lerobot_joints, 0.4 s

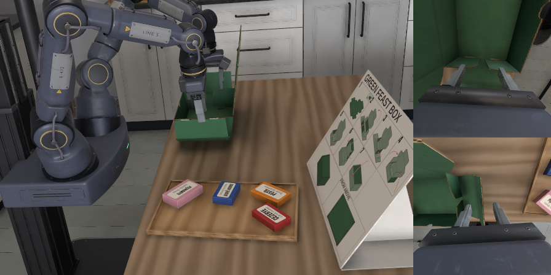R joints -19 23 1 96 -17 63 26, 456 -104 140, 6 10 -99, 2 -99 -10, 49. L joints 32 28 47 100 -42 71 -59, 448 234 92, 0 0 -100, -100 -1 0, 74. Torso joints 414. Base. Camera 616 -1375 699, -11 89 -45, 99 8 -8
{"right_j1.pos": -19.0, "right_j2.pos": 23.1, "right_j3.pos": 1.2, "right_j4.pos": 96.1, "right_j5.pos": -17.1, "right_j6.pos": 63.3, "right_j7.pos": 26.4, "right_grip.pos": 44, "left_j1.pos": 31.9, "left_j2.pos": 27.7, "left_j3.pos": 46.7, "left_j4.pos": 100.2, "left_j5.pos": -42.1, "left_j6.pos": 71.1, "left_j7.pos": -59.3, "left_grip.pos": 67, "t1.pos": 414.1, "forward.pos": 0.0, "left.pos": 0.0, "turn_left.pos": 0.0}

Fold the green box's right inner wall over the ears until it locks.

{"right_j1.pos": -2.7, "right_j2.pos": 15.3, "right_j3.pos": 2.0, "right_j4.pos": 103.9, "right_j5.pos": -4.4, "right_j6.pos": 50.1, "right_j7.pos": 3.1, "right_grip.pos": 44, "left_j1.pos": 32.1, "left_j2.pos": 28.3, "left_j3.pos": 46.3, "left_j4.pos": 100.5, "left_j5.pos": -42.6, "left_j6.pos": 70.3, "left_j7.pos": -59.2, "left_grip.pos": 68, "t1.pos": 413.5, "forward.pos": 0.0, "left.pos": -0.2, "turn_left.pos": 0.0}
